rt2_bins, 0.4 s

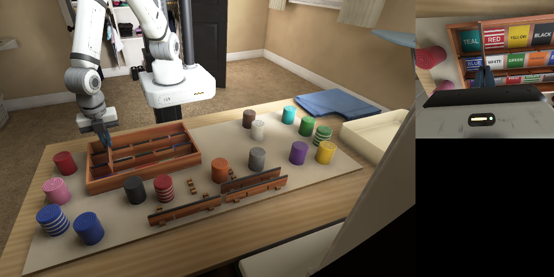R 438 -303 109, -5 0 -100, -2 100 1, 3. Base. Camera 1115 -190 559, -76 27 -59, 36 93 -2

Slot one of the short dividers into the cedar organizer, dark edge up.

0 130 128 121 128 128 128 255 128 128 128
